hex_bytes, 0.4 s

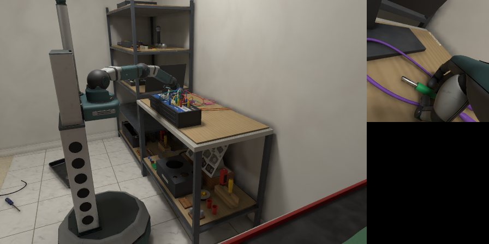R -29 548 1965, 0 99 14, 61 -10 78, 10, tips 17 29 105, 18 65 107, 6 43 74. Base. Camera 1339, 0 35 94, 100 0 0

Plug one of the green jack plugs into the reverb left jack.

800800800800800800F007FD80280480A7A2810800800800800800800
